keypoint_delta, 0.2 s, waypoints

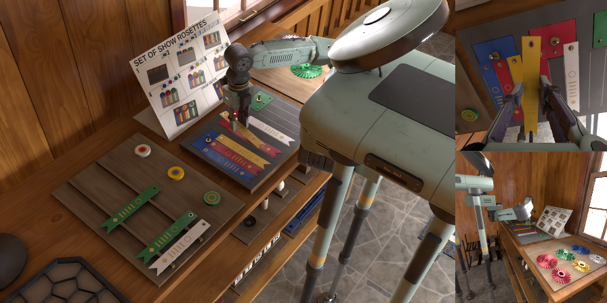R 34 1030 1115, 1 100 -3, 80 1 59, 29. Base. Camera 1132, 0 72 69, 100 0 0

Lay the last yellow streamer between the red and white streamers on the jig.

R548510520512500497496500503 B500500500
